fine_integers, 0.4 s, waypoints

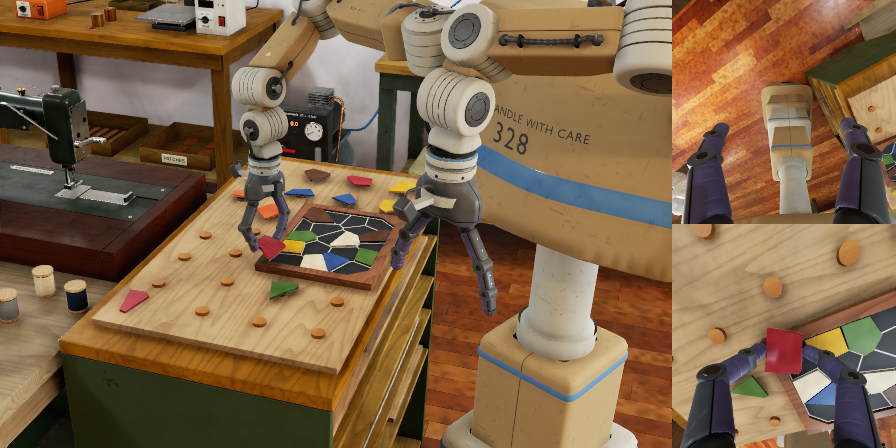R 158 -559 68, 1 -1 -100, -100 -7 0, 41, tips 0 -29 146, 0 29 146. L 346 18 303, 0 0 -100, 0 -100 0, 126, tips 0 75 146, 0 -74 147. Base. Camera 1090 588 853, -62 -64 -45, -72 69 1
15829,-55947,6843,22904,-21450,167,4116,0,-2889,14623,0,2887,14638,34591,1822,30330,-31394,2,39,12610,0,7457,14601,0,-7409,14653,0,0,0

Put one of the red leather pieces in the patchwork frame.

13654,-53246,6044,27316,-15504,57,3899,0,-2830,14602,0,2765,14650,34610,1803,30358,-31406,2,18,12610,0,7458,14600,0,-7410,14652,-3,-1,-3
